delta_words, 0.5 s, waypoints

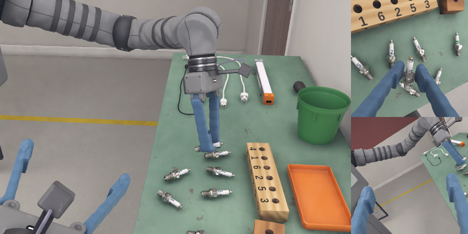R -139 328 405, 9 7 99, 93 35 -10, 124. L 78 482 683, 11 91 -39, -50 -29 -81, 19. Camera 577, 0 52 86, 100 0 0

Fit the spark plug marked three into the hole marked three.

R right 0 L right 77 up 12 near 67 tipnear 18 cw 7 tipright 31 close 19
